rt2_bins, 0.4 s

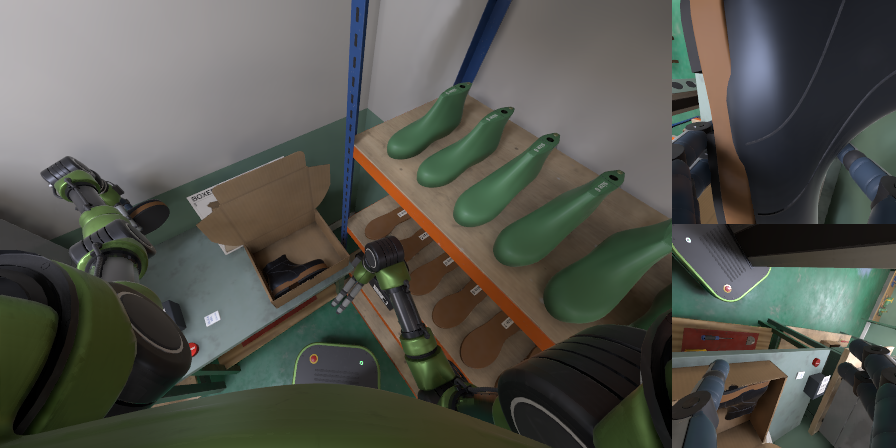R 308 -6 1061, -44 48 -76, -72 32 62, 110, tips 0 -64 151, 12 69 147, -12 59 147. L 494 736 1102, -23 -21 -95, 75 58 -31, 90, tips 0 54 145, 12 -57 146, -12 -49 147. Base. Camera 102 9 1816, 52 4 -85, 7 -100 0

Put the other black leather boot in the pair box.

0 128 128 128 128 128 128 31 128 128 128 128 128 128 128 128 128 85 77 106 119 137 72 103 128 128 128 128 128 128 128 128 128 128 128 128
